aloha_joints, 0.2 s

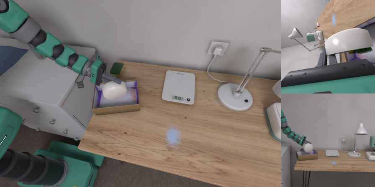R joints -60 17 -11 28 91 -18 -112, 492 409 177, 93 -8 -37, -38 -9 -92, 8. Torso joints 329. Camera 708 48 664, -18 55 -82, 97 23 -5
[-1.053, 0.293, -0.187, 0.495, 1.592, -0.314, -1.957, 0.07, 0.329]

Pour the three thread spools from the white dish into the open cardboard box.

[-1.075, 0.308, -0.182, 0.487, 1.593, -0.338, -2.101, 0.00, 0.329]
